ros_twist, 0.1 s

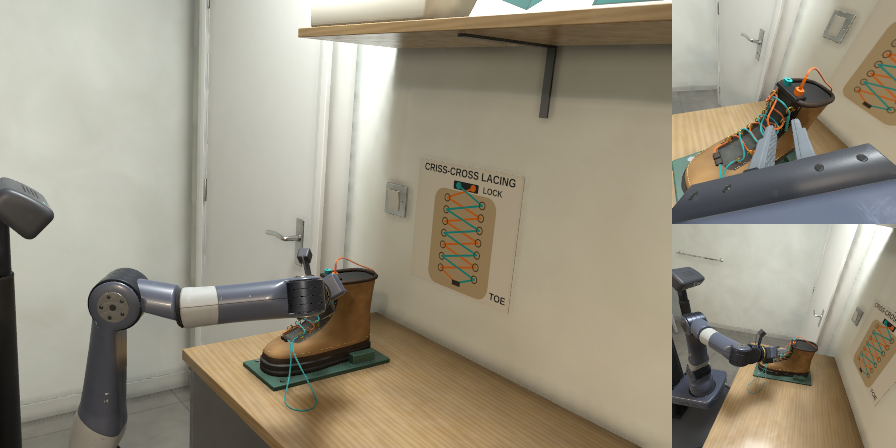R 547 -68 190, 66 68 -31, 70 -43 57, 24. Base. Camera -205 -1167 642, 56 80 -21, 83 -56 6

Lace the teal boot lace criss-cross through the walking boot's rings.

twist: {linear: {x: 0.064, y: -0.002, z: -0.035}, angular: {x: 0.95, y: 0.73, z: 0.46}}
gripper: {position: 0.024}
cmd_vel: {linear: {x: 0.000, y: 0.000}, angular: {z: 0.00}}
